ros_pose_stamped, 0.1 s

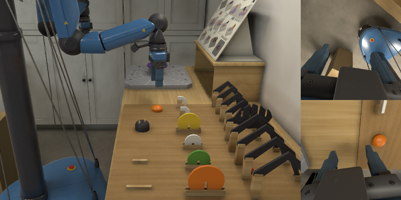R 408 -306 100, 0 1 -100, -18 -98 -1, 64. L 270 420 126, 0 1 -100, 0 -100 -1, 94. Base. Camera -43 -1306 470, 36 85 -38, 92 -39 1
right_pose: {position: {x: 0.4080, y: -0.3059, z: 0.0998}, orientation: {x: -0.996, y: 0.092, z: 0.002, w: 0.005}}
right_gripper: {position: 0.0641}
left_pose: {position: {x: 0.2702, y: 0.4201, z: 0.1260}, orientation: {x: -1.000, y: 0.001, z: -0.002, w: 0.003}}
left_gripper: {position: 0.0940}
base: {forward: 0.0000, left: 0.0000, turn_left: 0.000}

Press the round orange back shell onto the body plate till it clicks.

right_pose: {position: {x: 0.3877, y: -0.3538, z: 0.0870}, orientation: {x: -0.987, y: 0.162, z: 0.001, w: 0.002}}
left_pose: {position: {x: 0.2701, y: 0.4201, z: 0.1261}, orientation: {x: -1.000, y: 0.001, z: -0.001, w: 0.003}}
base: {forward: 0.0000, left: 0.0001, turn_left: 0.000}
